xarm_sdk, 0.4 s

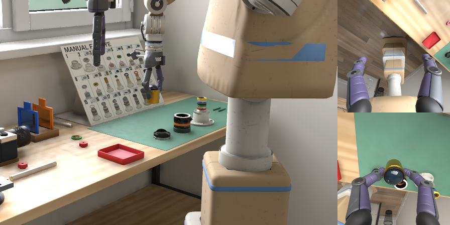R 208 -596 124, 0 0 -100, -51 -86 0, 36, tips 0 -26 145, 0 27 146. L 347 -13 351, 0 0 -100, 0 -100 0, 126, tips 0 75 146, 0 -74 147. Base. Camera 260 1179 546, -6 -96 -26, -100 5 3
right.set_servo_cartesian([208.1, -596.2, 124.3, -179.8, 0.0, -30.9])
right.set_gripper_position(246)
right.move_thumb(0.0, -26.0, 145.3)
right.move_index(0.0, 27.0, 146.2)
left.set_servo_cartesian([347.2, -13.0, 351.1, -180.0, 0.0, 0.0])
left.set_gripper_position(850)
left.move_thumb(0.0, 74.6, 146.0)
left.move_index(0.0, -74.0, 146.6)
base.move(0.0, 0.0, 0.0)

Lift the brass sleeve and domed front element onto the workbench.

right.set_servo_cartesian([217.1, -592.2, 53.6, -179.8, -0.2, -30.9])
right.set_gripper_position(145)
right.move_thumb(0.0, 1.4, 133.6)
right.move_index(0.0, -13.4, 126.8)
left.set_servo_cartesian([347.1, -13.0, 351.1, -180.0, 0.1, 0.0])
